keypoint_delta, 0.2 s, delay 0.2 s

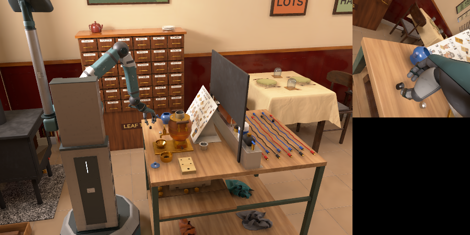R -200 924 1855, 7 99 -8, 75 0 67, 31, tips 15 24 124, 21 70 125, 4 70 125. Base. Camera 974, 0 43 90, 100 1 0

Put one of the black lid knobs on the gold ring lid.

R500510500497500496504500502t500500500i500500500m500500500 B500500500
